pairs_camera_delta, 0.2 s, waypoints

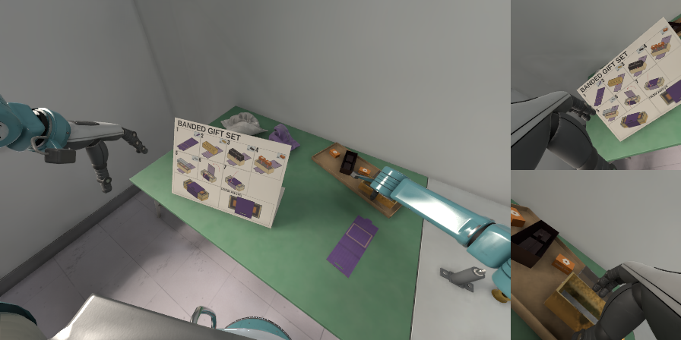R 451 70 703, 16 56 82, 74 -61 27, 69, tips 15 5 124, 21 88 125, 4 89 125. L -287 -8 428, 0 67 74, -22 72 -65, 96, tips 15 12 123, 21 -106 124, 4 -106 125. Base. Camera 601, 0 -67 -74

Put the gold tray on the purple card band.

R: grip=-10 thumb thumb_x=+0 thumb_y=+5 thumb_z=+0 index index_x=+0 index_y=-5 index_z=+0 middle middle_x=+0 middle_y=-5 middle_z=+0
